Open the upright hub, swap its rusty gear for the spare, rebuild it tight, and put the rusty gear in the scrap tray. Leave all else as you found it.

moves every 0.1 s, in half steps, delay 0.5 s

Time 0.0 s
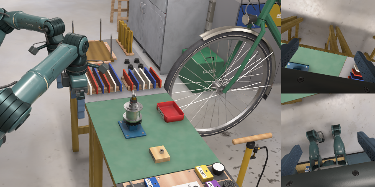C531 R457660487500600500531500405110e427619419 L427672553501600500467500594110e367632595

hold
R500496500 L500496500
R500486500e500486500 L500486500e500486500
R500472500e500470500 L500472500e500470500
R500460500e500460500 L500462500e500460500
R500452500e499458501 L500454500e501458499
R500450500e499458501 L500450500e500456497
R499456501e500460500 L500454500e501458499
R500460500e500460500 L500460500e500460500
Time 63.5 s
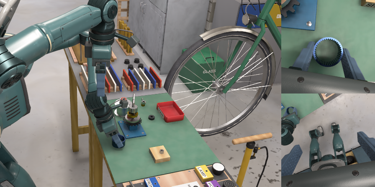C531 R478625465500600500503500400110e430584409 L492721522542590509521500402052e455633579

hold
hold
hold
hold
hold
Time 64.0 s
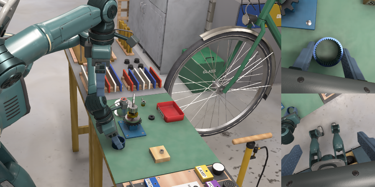C531 R477625465500600500503500400110e430584409 L492722522542590509521500402052e455634579

L500492500
L500478500
L500462506501500499497
L500446517500500500497
L499438537500500500495
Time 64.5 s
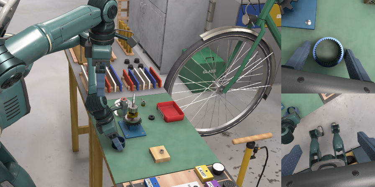C531 R477625465500600500503500400110e430584409 L492723522541591509521500402067e455634579

L499436562e451458558
L498438576500500500495
L498440576
L507452571500500500496
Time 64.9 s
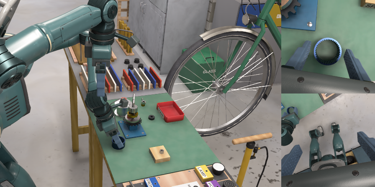C531 R478625465500600500503500400110e430584409 L492718522542590509521500402064e454632581

L524470563
L543492548
L557516528e511506492
L555528514
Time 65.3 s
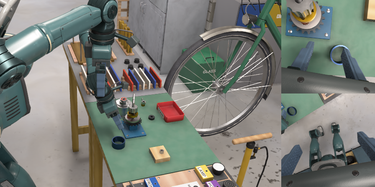C531 R478625465500600500503500400110e430584409 L492704534542590509521500402054e443624593

L534530506
L517522503
hold
L500502500
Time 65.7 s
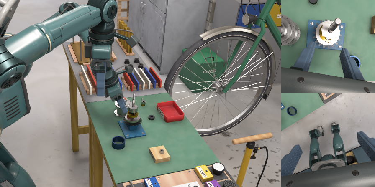C531 R477625465500600500503500400110e430584409 L497697548542590508521499402050e434623602

L499500499500500500475
hold
L500500500
hold
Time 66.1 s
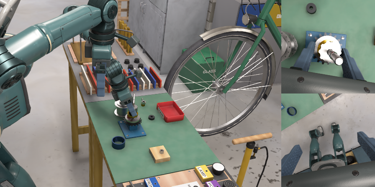C531 R478625465500600500503500400110e430584409 L505703550542591509521500402050e438626599

hold
hold
hold
hold
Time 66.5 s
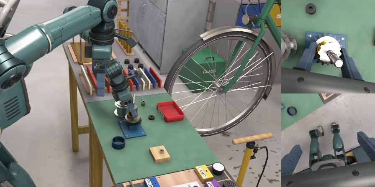C531 R477625465500600500503500400110e430584409 L505703550542590508521500402040e438626599

L500486500
L500468500
L500444500
L499424501
L499414501e480464502
L499412501e480462500
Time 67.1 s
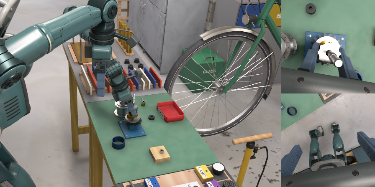C531 R478625465500600500503500400110e430584409 L505703550542590508521500402035e438626599

L490422507
L477438514
L454466530
L434492541
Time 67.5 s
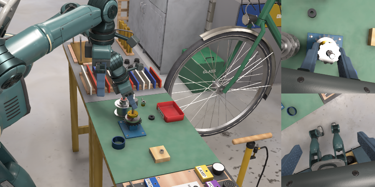C531 R478625465500600500503500400110e430584409 L505692550542591508521499402035e436622600

L424520548
L424542548
L438568537
L456588526
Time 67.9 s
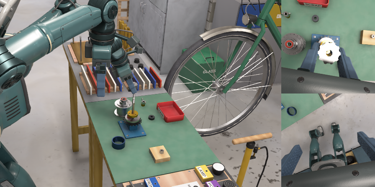C531 R478625465500600500503500400110e430584409 L502676551542591508521499402035e430616602

L474600514e491558517
L489606505e508556509
L496606501
L499602499e523544495
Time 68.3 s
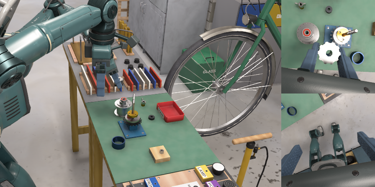C531 R477625465500600500503500400110e430584409 L487679561542590508521499402035e416623614

L499588499e521540493
L500568500e517528495
L499548499e516516493
L499530499e510510496
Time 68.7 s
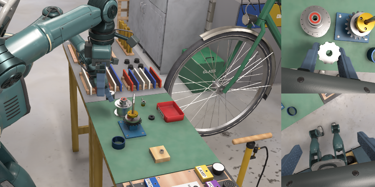C531 R477625465500600500503500400110e430583409 L481700565542591509521500402035e413635618

L500514500e503502500
hold
L499502501
hold
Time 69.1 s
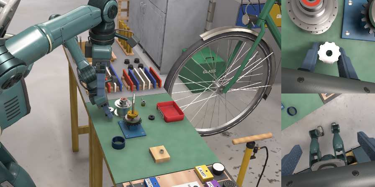C531 R478624465500600500503500400110e430584409 L481720565542590509521500402035e417643617

L499504501500500500515
hold
L500502500
hold
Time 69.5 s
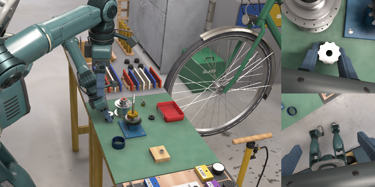C531 R477625465500600500503500400110e430583409 L481724565542590509521500402035e419644616

L501498501
L501488501
L503472500
L503450497
L504436490500500500503
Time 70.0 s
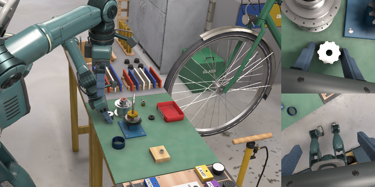C531 R477625465500600500503500400110e430584409 L480724565542590509521500402050e419644617

L518434472
L532440453500500500506e547464474
L540442440e563458459
L542446440
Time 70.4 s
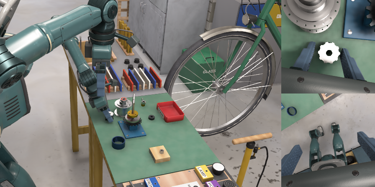C531 R478625465500600500503500400110e430584409 L481721565542590509521500402050e418643617

L551462452
L560482470
L564506491
L561524506
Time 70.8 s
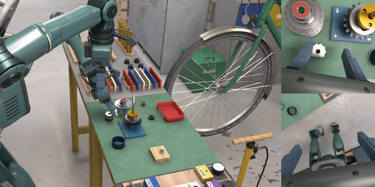C531 R477625465500600500503500400110e430583409 L484708559542590509521500402057e422638615

L544530508
L524526505
L510516502
hold
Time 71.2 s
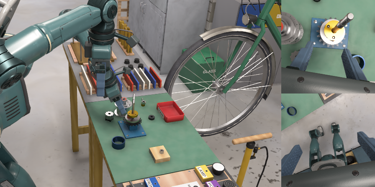C531 R477625465500600500503500400110e430584409 L495699549542590509521500402057e434632606

hold
L499500501500500500476
hold
hold
